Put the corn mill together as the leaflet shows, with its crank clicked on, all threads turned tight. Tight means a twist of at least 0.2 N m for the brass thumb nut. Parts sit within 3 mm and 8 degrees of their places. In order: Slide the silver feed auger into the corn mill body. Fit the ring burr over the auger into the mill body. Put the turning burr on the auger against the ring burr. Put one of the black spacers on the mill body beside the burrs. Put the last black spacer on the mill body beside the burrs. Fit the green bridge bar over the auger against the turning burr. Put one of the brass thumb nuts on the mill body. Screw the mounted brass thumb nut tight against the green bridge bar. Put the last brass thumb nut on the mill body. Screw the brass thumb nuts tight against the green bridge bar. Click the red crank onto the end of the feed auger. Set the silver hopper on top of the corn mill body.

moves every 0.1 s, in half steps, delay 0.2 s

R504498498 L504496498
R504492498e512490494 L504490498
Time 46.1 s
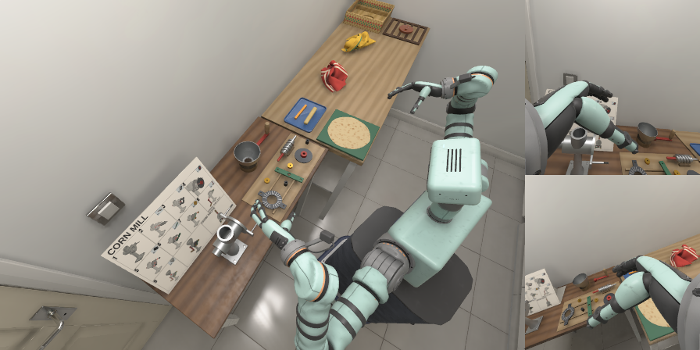C559 R618640405425550457457512589081t513490603i518589604m503590605e701671432 L509644311508550586595522479081t513510603i518411604m503411605e536691230

R504478496e529470483 L504478496501500502500e505480493
R508462494501500502500e539452476 L508462494e508464489
R508450494e537440472 L508450494e510450488
R507448496e529440477 L506448495e508446489
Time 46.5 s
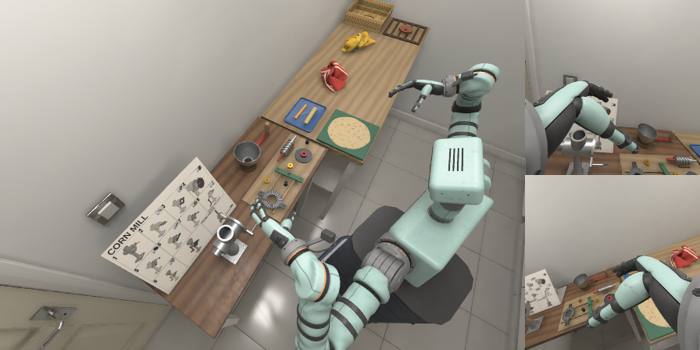C559 R618638405425550457457512589081t513490603i518589604m503590605e704668430 L509641311508550586595523479081t513510603i518411604m503411605e537689229

R504454500e520448481 L502454499e507450492
R499462503e515456486 L499460503e507454492
R499464503e512460487 L499464503e504458491
R501462502e512458487 L503462501e507458492
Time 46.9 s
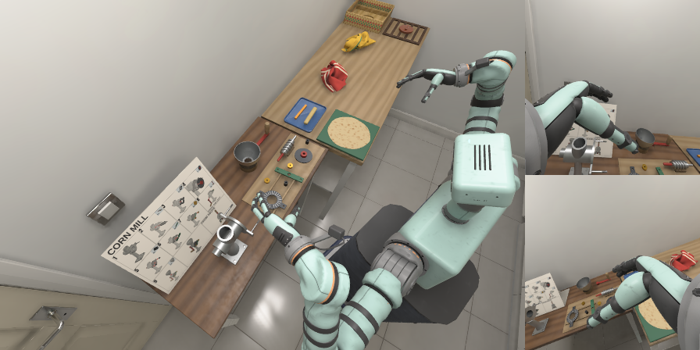C559 R619627404424549457457511589081t513490603i518589604m503590605e711655425 L510630310508550586595523479081t513510603i518411604m503411605e538678227

R502464499e513460489 L504464498e507462492
R504462498e511458490 L502462499e505458493
R502458499e512452487 L501458502e505452493
R501462502e512454487 L501462502e505454493
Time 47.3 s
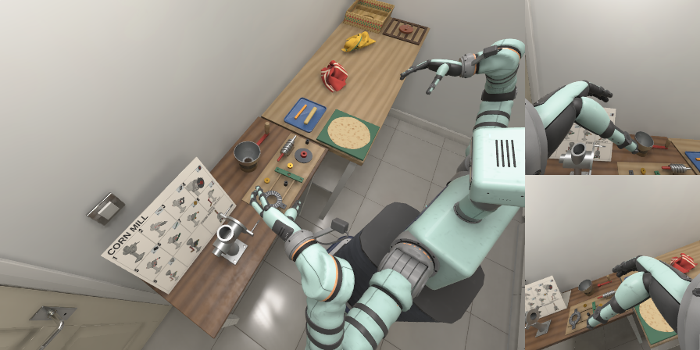C559 R618619404424549457457512589081t513490603i518589604m503590605e713646422 L510623310508550586595523479081t513510603i518411604m503411605e540669225

R500472504e513460489 L499472503e505464493
R500486504e512474492 L499486503e505478497
R501498502e509490496 L501496502499500498500e504494500
L502498499
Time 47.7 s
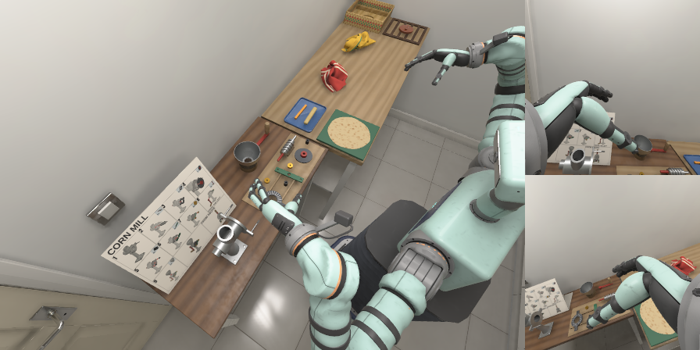C559 R618612405424549457457512589081t513490603i518589604m503590605e716636420 L509616311508550586595523479081t513510603i518411604m503411605e541659224

R502494499500500500500
hold
hold
B503504505
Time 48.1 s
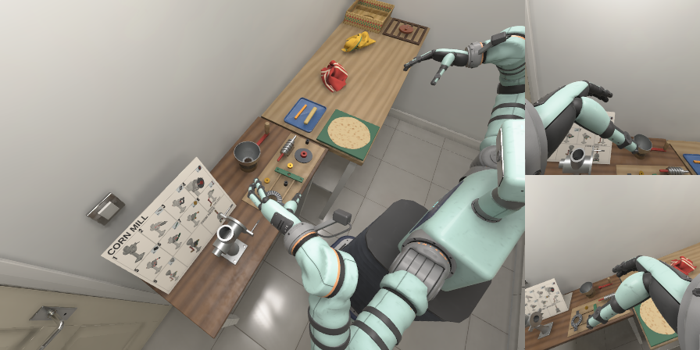C559 R618613405425550457457512589081t513490603i518589604m503590605e717635419 L509616311508550586595521478081t513510603i518411604m503411605e541658224

B511513518
B521523533
B529533545
B534540554
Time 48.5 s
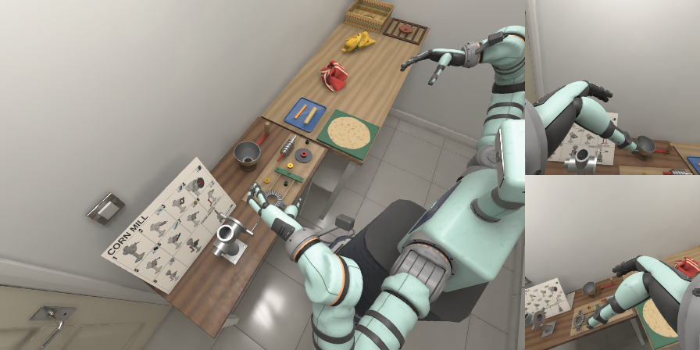C559 R613612404426549454454511588081t513490603i518589604m503590605e711635421 L508615306504550586596523482081t513510603i518411604m503411605e540658221

B537544559
B536543558
L512492497501500502500 B533540553
B527532544
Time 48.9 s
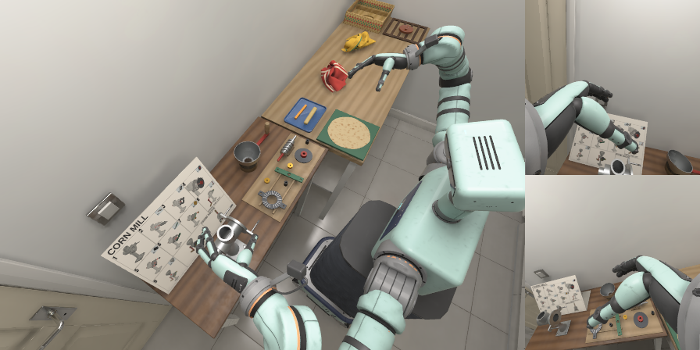C559 R569613396435550443440512579081t513490603i518589604m503590605e670635429 L482617282491550586598521498081t513510603i518411604m503411605e533658205

B519522531
B509511515
hold
hold
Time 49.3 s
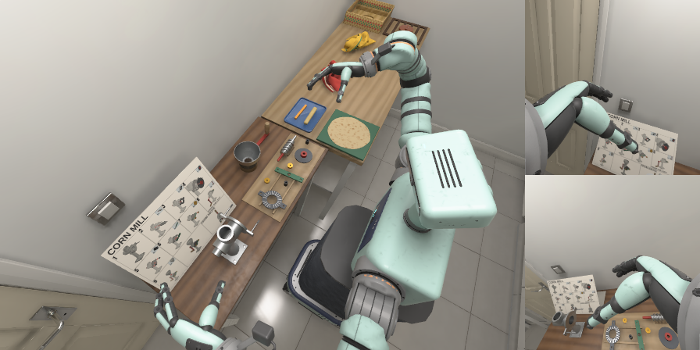C559 R543612385442550436431512571081t513490603i518589604m503590605e636635430 L470617261481550585597522510081t513510603i518411604m503411605e529658190

L508494503
hold
hold
hold
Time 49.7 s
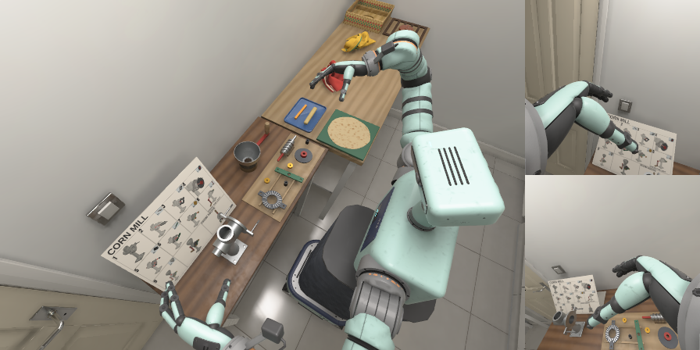C559 R546612386442549435431512571081t513490603i518589604m503590605e635635430 L473615263480550584597523510081t513510603i518411604m503411605e529658189

hold
hold
hold
hold
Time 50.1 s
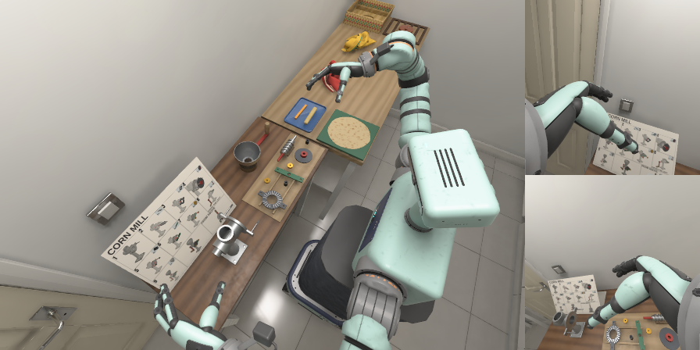C559 R544613385442550435431512571081t513490603i518589604m503590605e634635430 L470616262480550584597522510081t513510603i518411604m503411605e529658189

R502500500498500500500
R499504494490500497500
R498510488479498493500e502502500
R499516482464498487500e508504501
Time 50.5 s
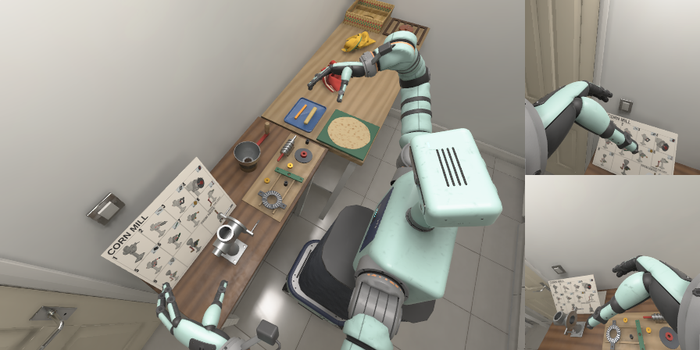C559 R544613386442549435431513571081t513490603i518589604m503590605e634635430 L471616262480550584597522510081t513510603i518411604m503411605e529658189

R501522478447500481500e510506501
R503528475432502475500e512510500
R500528474419506469500e514510500
R499526476406510461500e516510500
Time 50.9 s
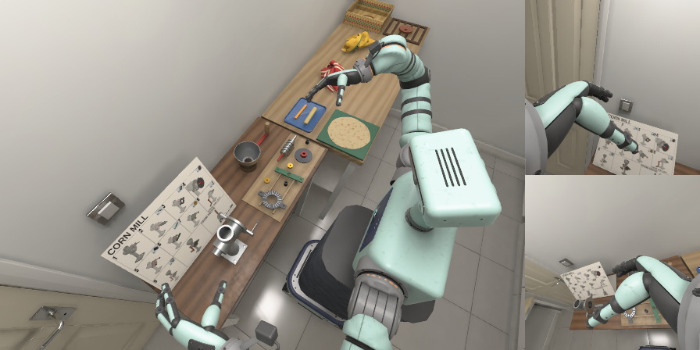C559 R544617381447531421434543561081t513490603i518589604m503590605e635636430 L471616262480550584597522510081t513510603i518411604m503411605e529658189

R497524482392514453500e518512499
R493520493379520443500e520514499
R489520506369526432500e520514499
R483524521362532425500e522510497
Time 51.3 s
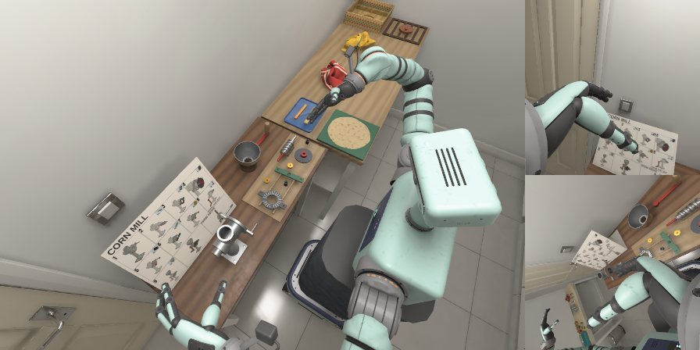C559 R542622376442486420461591512081t513490603i518589604m503590605e639639430 L471616262480550584597522510081t513510603i518411604m503411605e529658189

R477530540355538418500e526510496
R474542556348542411500e526512496
R473560568344544409500e523508495
R477578578343548407500e525506494
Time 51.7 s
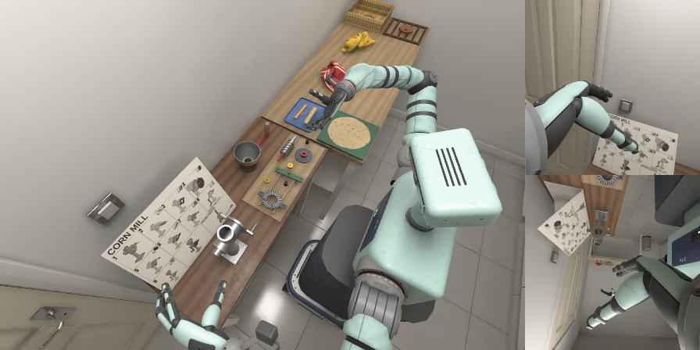C559 R536628385409469472502563422081t513490603i518589604m503590605e644641430 L471616262480550584597522510081t513510603i518411604m503411605e529658189

R487596581346552409500
R499610579348556415500
R512618571353558420500
R527622561362560427500
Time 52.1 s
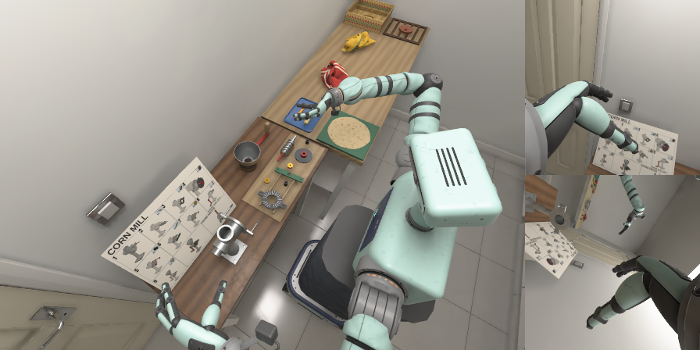C559 R531649403406533512473456414081t513490603i518589604m503590605e649643429 L471616262480550584597522510081t513510603i518411604m503411605e529658189

R537622549375562433500
R546614538388562439500
R550600527404558447500
R549586517419552455500
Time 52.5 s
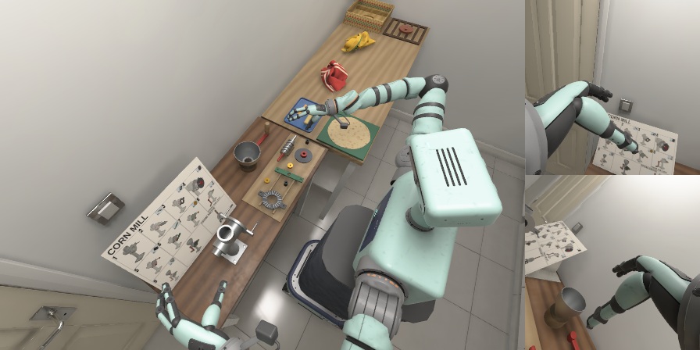C559 R538678415440579487420440503081t513490603i518589604m503590605e654643427 L471616262480550584597522510081t513510603i518411604m503411605e529658189

R546570510434546461500
R539552503451536469500
R528534500467526479500
R518518499482516488500
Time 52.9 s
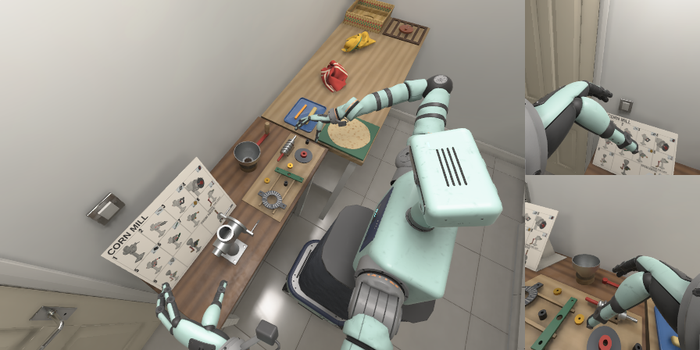C559 R549697418456580458420487558081t513490603i518589604m503590605e656643426 L471616262480550584597522510081t513510603i518411604m503411605e529658189

hold
hold
hold
hold
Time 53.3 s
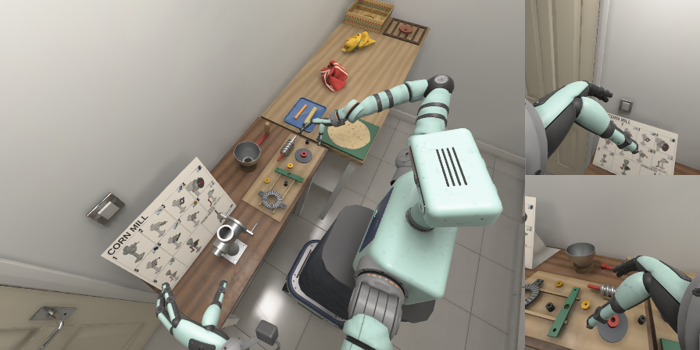C559 R552701418458578453425500567081t513490603i518589604m503590605e657642425 L471616262480550584597522510081t513510603i518411604m503411605e529658189

hold
R502494500
hold
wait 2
E492508
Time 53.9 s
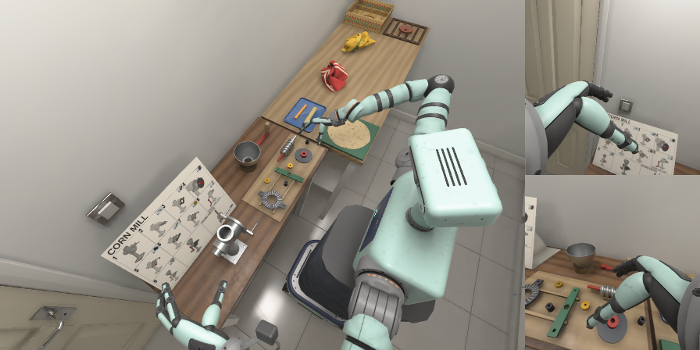C559 R552700418458578453425500566081t513490603i518589604m503590605e657642425 L471616262480550584597522510081t513510603i518411604m503411605e529658189

E470530
E445555
E432569
E440560
hold
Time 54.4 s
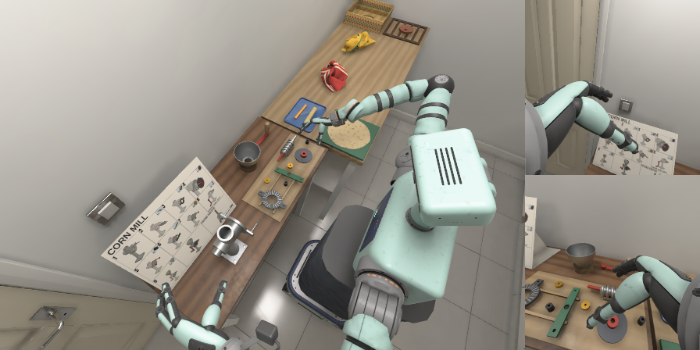C559 R552700418458578453425500566081t513490603i518589604m503590605e657642425 L471616262480550584597522510081t513510603i518411604m503411605e529658189

R504496498
hold
hold
hold
